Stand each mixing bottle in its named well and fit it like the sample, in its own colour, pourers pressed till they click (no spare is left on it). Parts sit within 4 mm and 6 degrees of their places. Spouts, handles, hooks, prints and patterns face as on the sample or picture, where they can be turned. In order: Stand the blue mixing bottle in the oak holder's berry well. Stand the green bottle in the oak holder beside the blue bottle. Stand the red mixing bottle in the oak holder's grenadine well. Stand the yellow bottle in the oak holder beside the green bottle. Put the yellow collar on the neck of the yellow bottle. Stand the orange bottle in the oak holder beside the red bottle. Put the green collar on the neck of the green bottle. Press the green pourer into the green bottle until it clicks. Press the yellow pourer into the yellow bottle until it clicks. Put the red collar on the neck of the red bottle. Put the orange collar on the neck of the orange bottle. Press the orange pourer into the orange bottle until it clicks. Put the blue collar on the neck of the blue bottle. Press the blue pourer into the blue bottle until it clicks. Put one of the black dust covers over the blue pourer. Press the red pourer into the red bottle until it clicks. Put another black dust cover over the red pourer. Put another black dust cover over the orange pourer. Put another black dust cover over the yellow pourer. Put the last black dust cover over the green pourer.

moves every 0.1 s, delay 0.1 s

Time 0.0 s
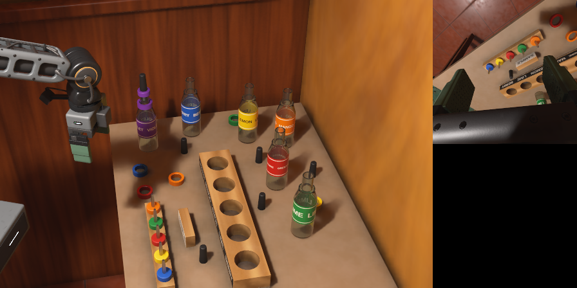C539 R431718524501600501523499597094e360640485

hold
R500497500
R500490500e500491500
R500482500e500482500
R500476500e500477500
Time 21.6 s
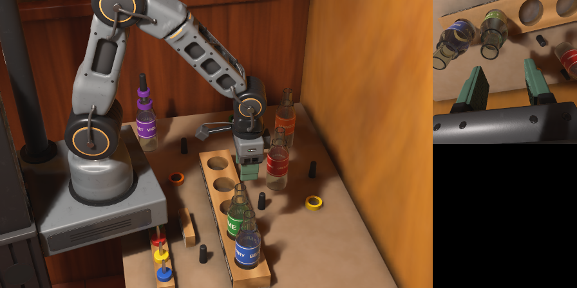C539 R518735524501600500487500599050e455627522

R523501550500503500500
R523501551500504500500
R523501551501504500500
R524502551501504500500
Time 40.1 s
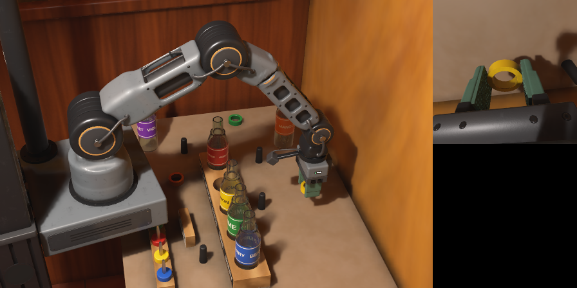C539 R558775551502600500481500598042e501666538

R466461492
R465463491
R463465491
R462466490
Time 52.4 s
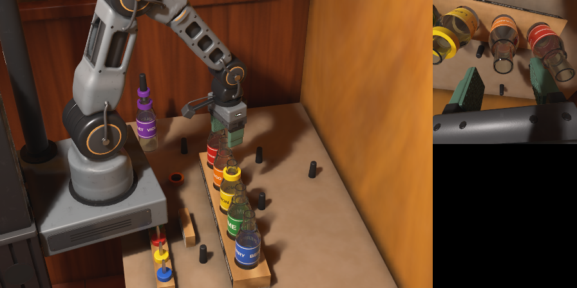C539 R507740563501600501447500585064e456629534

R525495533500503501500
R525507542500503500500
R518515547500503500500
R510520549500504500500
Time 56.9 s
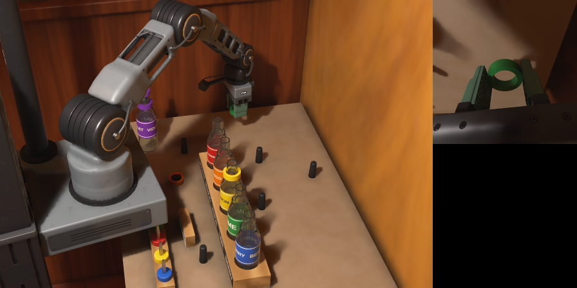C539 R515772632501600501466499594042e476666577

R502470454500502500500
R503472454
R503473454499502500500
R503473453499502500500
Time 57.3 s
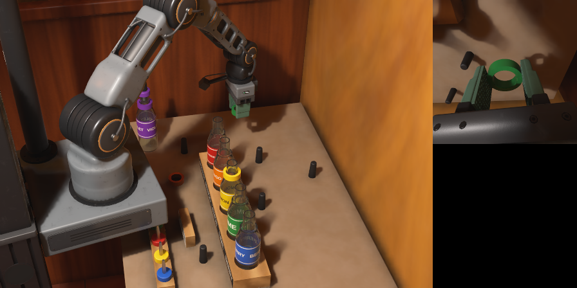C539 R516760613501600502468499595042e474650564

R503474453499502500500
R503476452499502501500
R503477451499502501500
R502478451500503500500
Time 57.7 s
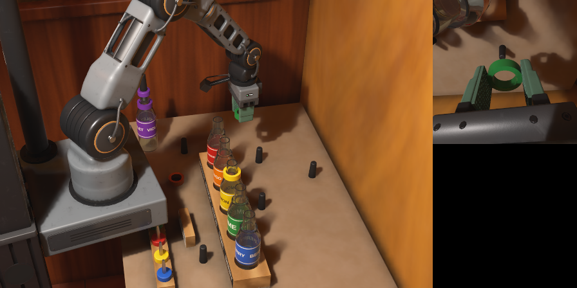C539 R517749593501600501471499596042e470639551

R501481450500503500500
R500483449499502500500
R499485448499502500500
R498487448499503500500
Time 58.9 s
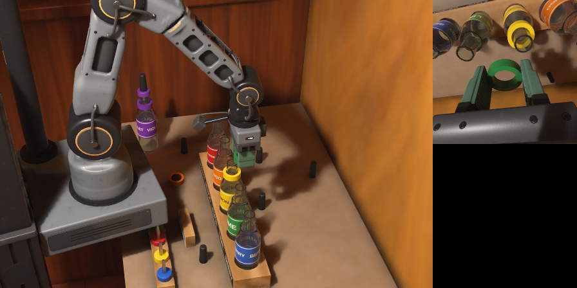C539 R515735527501600501480499598042e453627522

R497513473
R499514487
R500509496
hold
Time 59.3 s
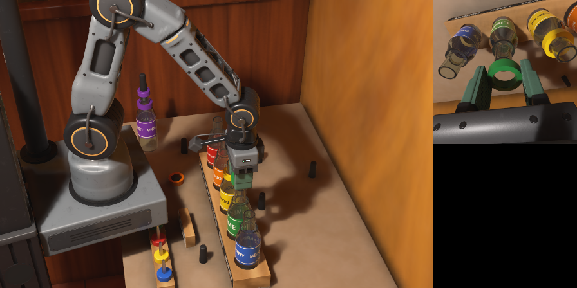C539 R513739518501600500481500598042e455627521

hold
R500504500
R500509500
R500514500
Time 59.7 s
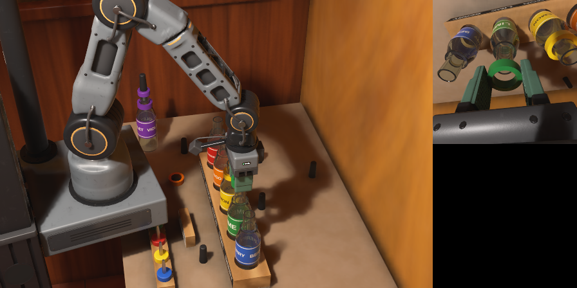C539 R513741517501600500481500598042e458628520

R500518500
R500521500
R500520500
R500515500
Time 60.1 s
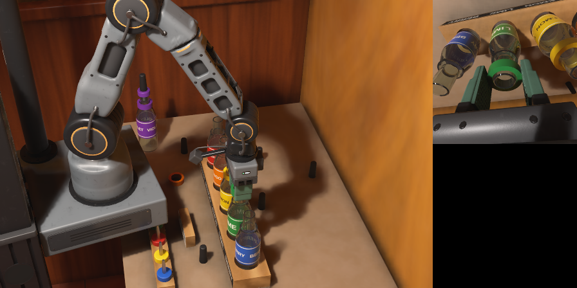C539 R513748517501600500481500598042e463630520

R500510500500500500522
R500505500
hold
hold
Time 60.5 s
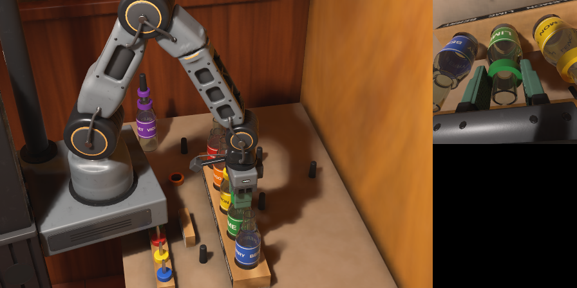C539 R514753517501600500481500598043e467632520

hold
hold
hold
hold
R500494500
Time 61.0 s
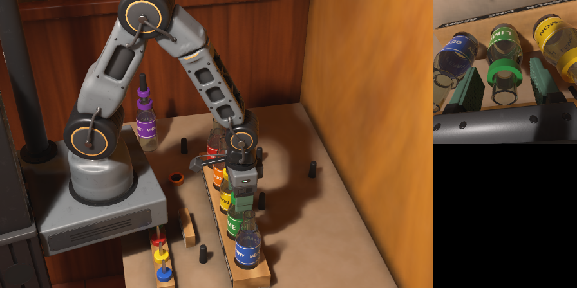C539 R513753517501600500481500598064e467632520

R500487500
R500477500
R500470500
R500473499
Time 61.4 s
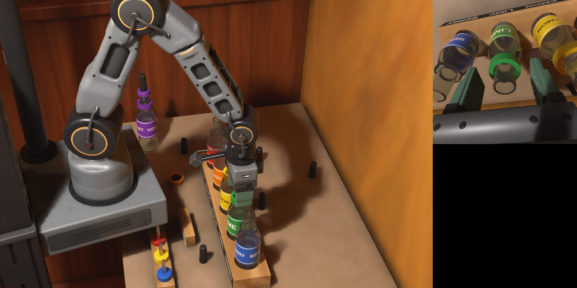C539 R513748517501600500481500598064e462630520

R500482500
R501492500
hold
hold
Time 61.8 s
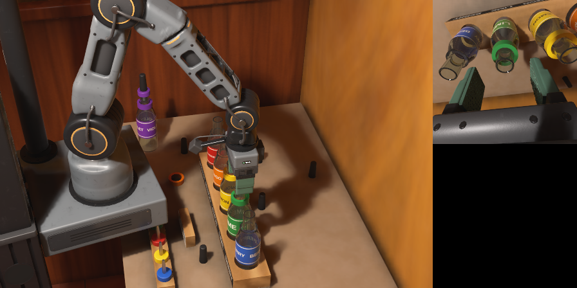C539 R513739517501600500481500598064e455627521

R500500500
hold
B494500500
B482500500
B469500500
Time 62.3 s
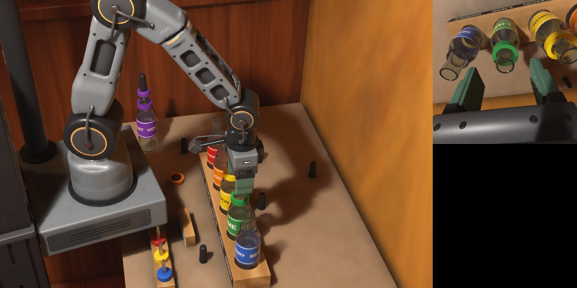C539 R512739517501600500481500598064e455627520

B458500500
B449500500
B442500500
B437500500
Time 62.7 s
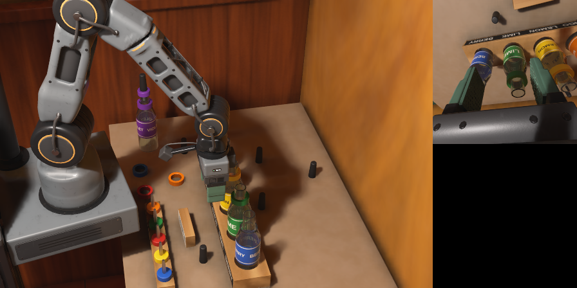C539 R492739509501600500481500598064e433627512

B433500500
B433500500
B437500500
R501500500 B442500500
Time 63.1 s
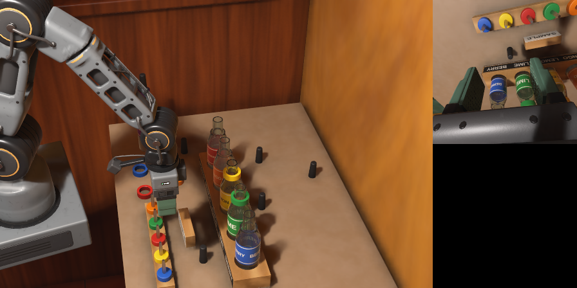C539 R469739499501600500481500598064e414627504

B450500500
B460500500
B471500500
B483500500
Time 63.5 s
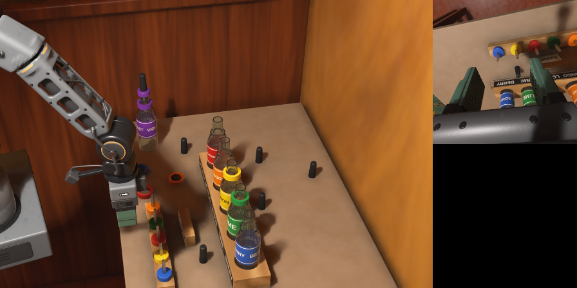C539 R449739492501600500481500598064e391627495

hold
hold
hold
hold
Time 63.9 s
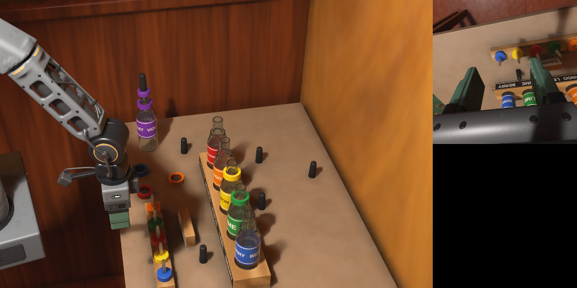C539 R448739491501600500481500598064e390627495

hold
hold
R500494501
R500490503500499500500
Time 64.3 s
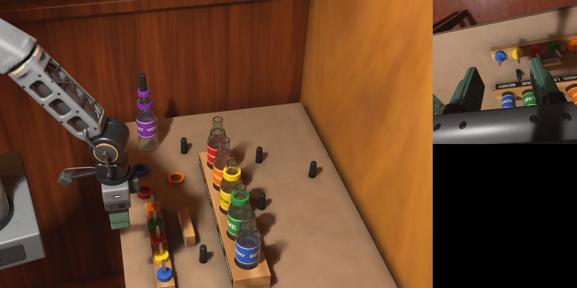C539 R448739491501600500481500598064e390627495

R502494509500494500500
R504503516500490501500
R506513523500486502500
R506521527499483502492
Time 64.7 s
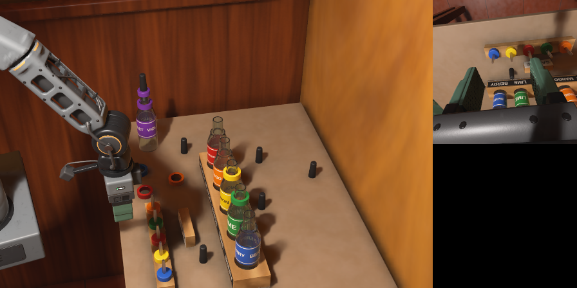C539 R449738496500600500471500596064e389627496

R506522527499482501500
R505520525500482501500
R505516522500483501500
R505514521500483501500
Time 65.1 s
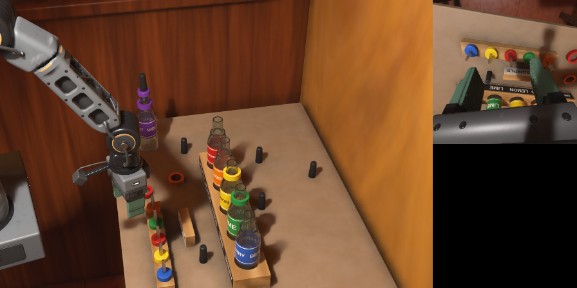C539 R451748508498600498445500583056e400631501

R505512520499482501500
R504511520499482501500
R505511520499483501500
R504511519500483501500
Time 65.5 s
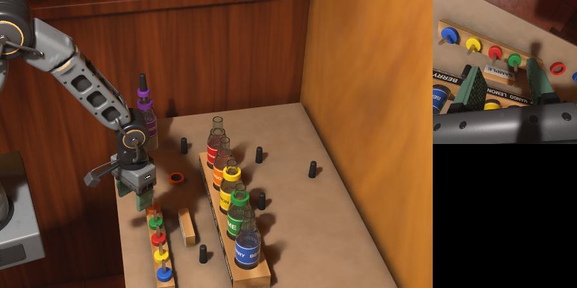C539 R453753517497600496425501566056e406635506

R505511520500482501500
R505511520499482501500
R505511522499483500500
R506511523499483500500
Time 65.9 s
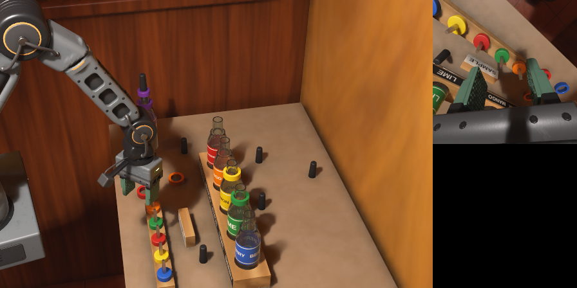C539 R455757525497600494412500548056e410638510

R506510526499483500500
R507510528499483500500
R506514526499485500500
R505518521499488501500
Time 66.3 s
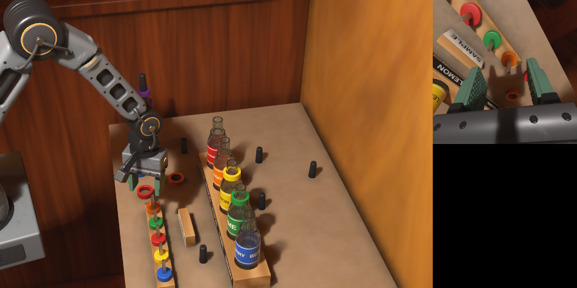C539 R457761536499600492403501524056e413642517

R504518513500493500500
R502516506
R500509502500500500500
hold
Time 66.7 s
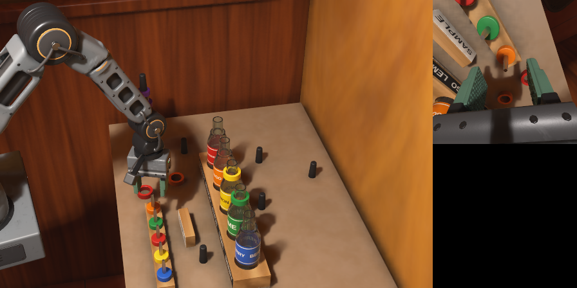C539 R459769541499600491401501516056e418649523

hold
hold
hold
R500495499
R500490497501499500500
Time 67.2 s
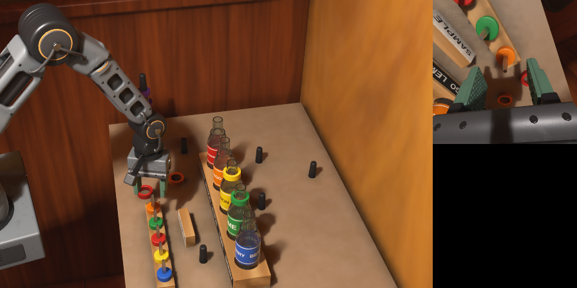C539 R459769541499600491401501516056e418648523

R502490492502497500500
R503494487503495499500
R505497482504492499500
R505500479505490499500
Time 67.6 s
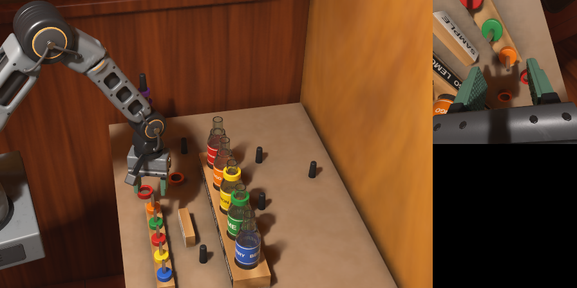C539 R460765537500600494401501510056e417645518

R505503480505491500500
R504506484504494500500
R502509490502497500500
R500510495
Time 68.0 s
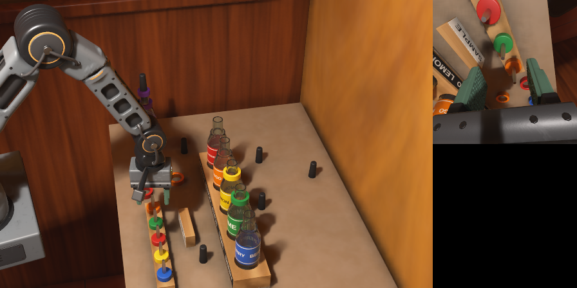C539 R462767529501600500400501499056e419646514

R500507499500499500500
hold
hold
hold
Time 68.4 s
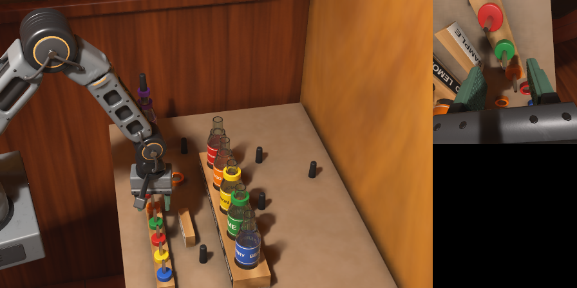C539 R462769529501600501400501498056e420647514

R500513500
R500527500
R501534500
R501532500500500500486
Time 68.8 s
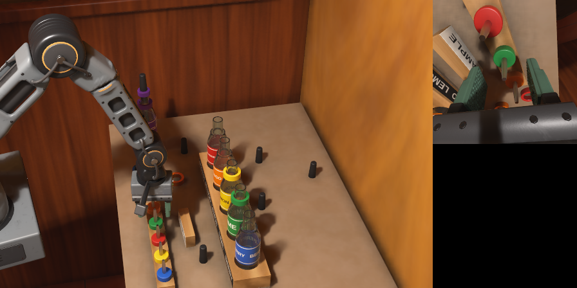C539 R462778529501600501400501498056e425653516

R500524500
R499515500
R500506501
R500502500
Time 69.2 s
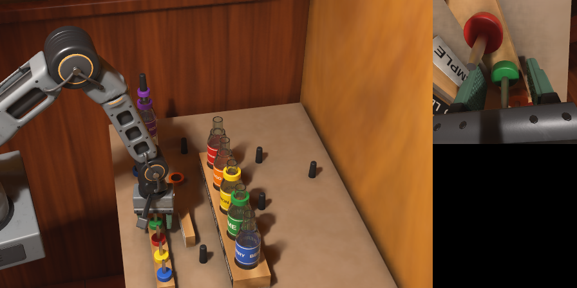C539 R462786529501600501400501498049e429658517

hold
R500500500500500500460
R500500500500500500460
R500500500500500500466
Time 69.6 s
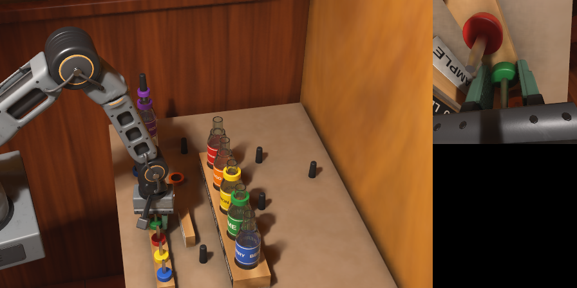C539 R462786529501600501400501498033e429658517

hold
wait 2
R500493500
R500486500
R500478500
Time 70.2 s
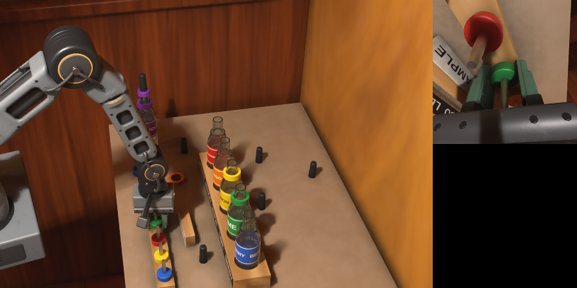C539 R462783529501600501400501498033e428656517

R503472499500501500500
R511464497500504500500
R519458495500507500500
R527457494500510500500
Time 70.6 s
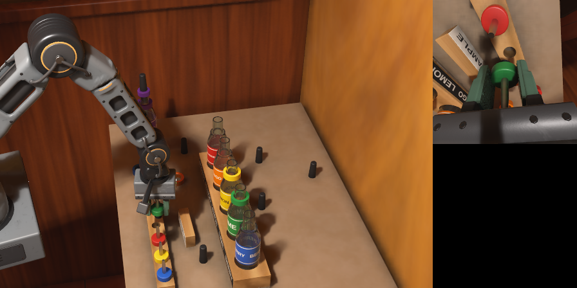C539 R466768528501600501400501503033e421648513

R533458493500512500500
R537462492500514500500
R539465492500516500500
R538470492500517500500
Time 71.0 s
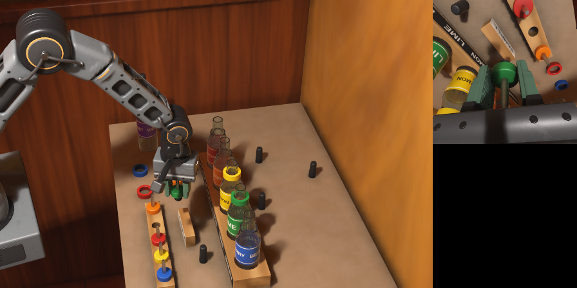C539 R481752525501600501403501524033e420645509

R537473492500517500500
R538474491500518500500
R540474491500518500500
R541473491500516500500
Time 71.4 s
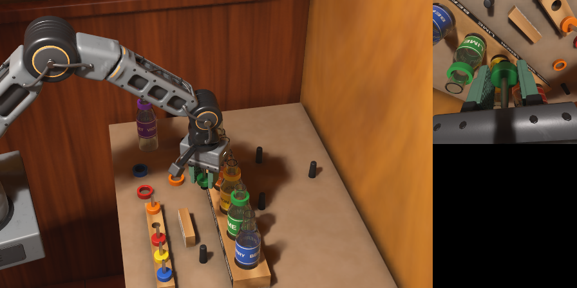C539 R497740521501600501412500548033e424649507

R540474491500514500500
R533482492500511500500
R526493494500508499500
R516504497500504499500
